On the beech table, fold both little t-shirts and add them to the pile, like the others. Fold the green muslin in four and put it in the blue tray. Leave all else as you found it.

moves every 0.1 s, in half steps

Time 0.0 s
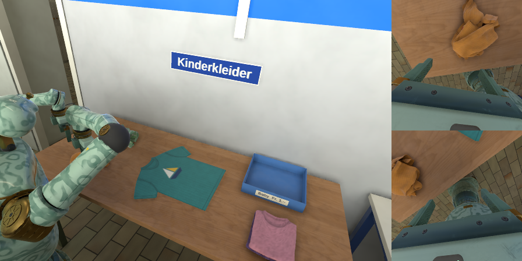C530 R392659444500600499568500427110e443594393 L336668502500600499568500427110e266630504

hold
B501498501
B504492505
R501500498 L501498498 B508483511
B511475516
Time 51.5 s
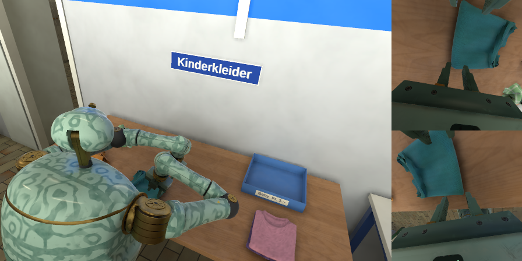C530 R462695434475596515585530456042e538664395 L475694461474596507415474546028e419638462

R488520504497498493500 L451502505485498480492
R489520502497500493500 L454502503486496481500e425530552
R492520502499500494500 L458504500485496483500e430534541
R493520503498498496500 L461506500485496483500
R493520503498500496500 L463508501487496484500
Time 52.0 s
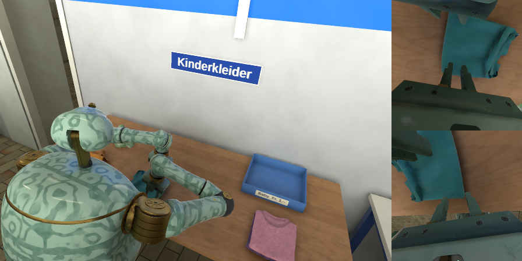C530 R460701435479597513587524456042e535666398 L463695462492600494411496546020e398645475

R494520501499500497500 L464510502489496485500
R494518501499500497500 L467510502487496486500
R496518499 L468508500487496486500
R497518501 L470510501489496485500
R498518499 L471512499489496485500
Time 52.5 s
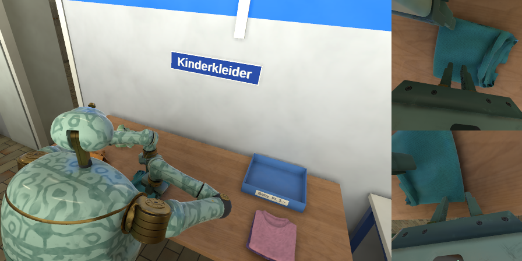C530 R459706436481597512587523456042e533669399 L455698462507598484410513542020e382654479

R498518499 L474516499489496485500
R500518500 L477518498489494485500
R500518500e494520491 L478520497490494486500
R498518499e494522491 L478520500491496489500
R498516499 L480522501494496491500
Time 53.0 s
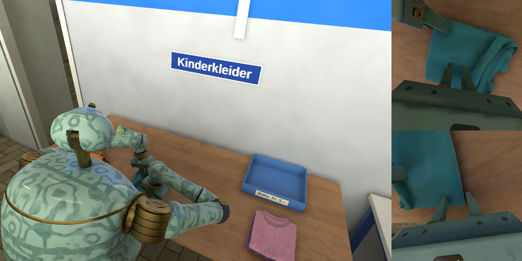C530 R458711436481597512587523456042e532674396 L448703462520595475411528536020e368664478

R500516500 L483524503495498494500
R500514500 L485528504
R500514500 L488528504
L492518502
R499504497
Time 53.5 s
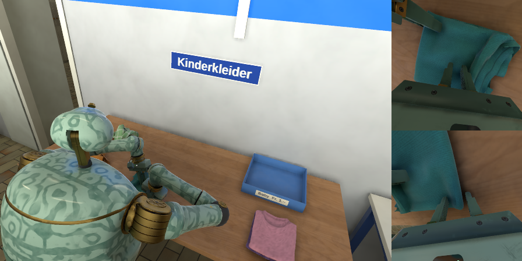C530 R458714436481597512587522456042e531676395 L445709463522594474411530535020e362670476

hold
hold
hold
hold
L503498499
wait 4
R494504501500500500492
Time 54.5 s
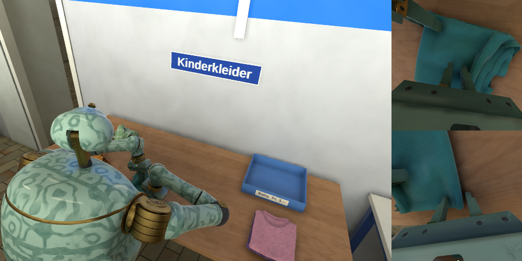C530 R458714436481597512587522456041e531676395 L446709463522594474411530535020e363670476

R488506504
R483506507
R483504507501500503492 L498500499
R487504505501500503500
R493504503502500501492
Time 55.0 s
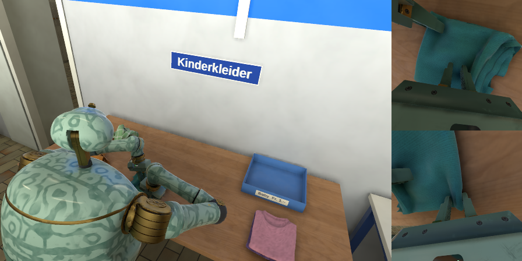C530 R456714437481597512587522456027e529676398 L445709463522594474411530535020e363670476

R497504501
R498504499500500500492
hold
R500504500500500500494
hold
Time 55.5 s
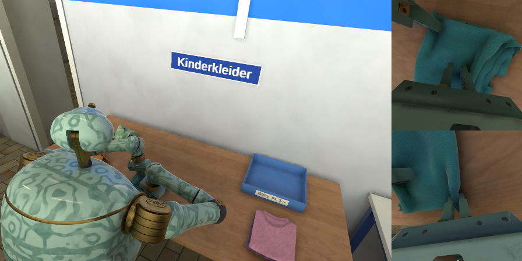C530 R455714438481597513587523456012e529677398 L445709463522594474411530535020e362670476

R501506498498500499495
hold
hold
hold
R501508498498500499496 L492500504
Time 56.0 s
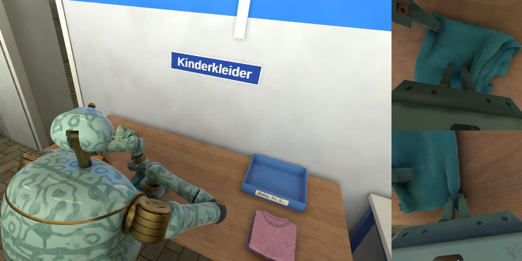C530 R455714438481597513587523456010e529676398 L445709463522594474411530535020e362670476

L482500509
L476500510
R501508498 L476502510
L478502511
L476500513
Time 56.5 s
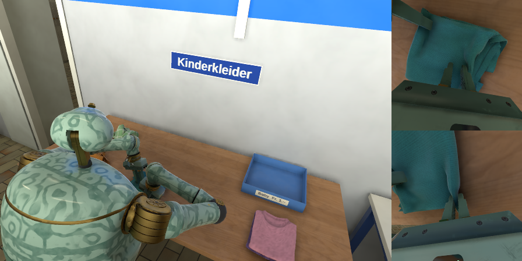C530 R455714438481597513587523456009e529676398 L440710465522594474411531535020e357669475

L476500510
L475500512
L475500512
L475500512
L473500511
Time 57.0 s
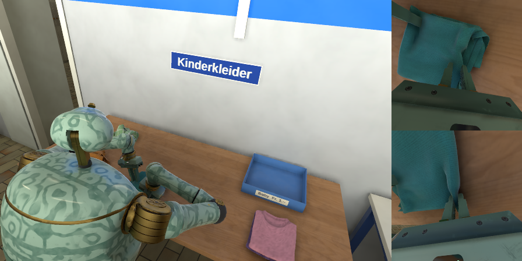C530 R455714438481597513587523456009e529676398 L433710468522594474411531535020e350669475

L472500512
L474500513
L474500513
L472496512
L475492512
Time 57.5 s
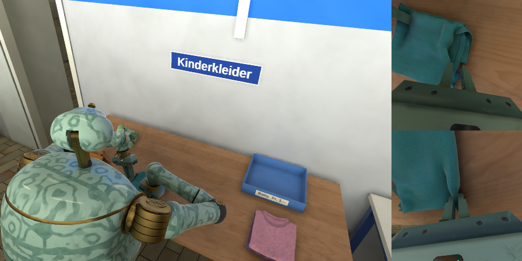C530 R455714438481597513587523456009e529676398 L425710472522594474411531535020e343667473

L484488509502500501500
L497482505503500502500
L505472503505500506500
L508462503508502510500
L514454505510502514500
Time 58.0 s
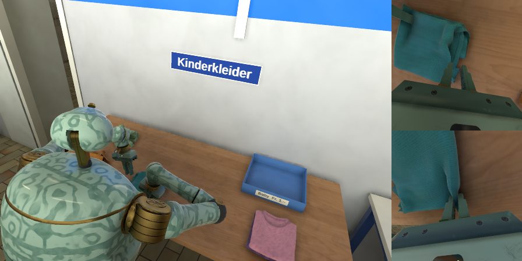C530 R455714438481597513587523456009e529676398 L424703473518596477410526536020e344662476

L517452504510502514500
L510468502508502510500
hold
L500498500
hold
hold
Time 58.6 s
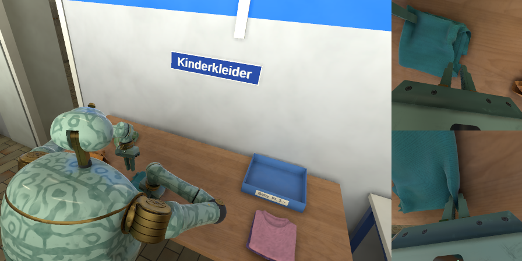C530 R455714438481597513587523456009e529676398 L426697474511598482409517539020e350655479

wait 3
L502500501
hold
L500500500
hold
L518500495502500504522
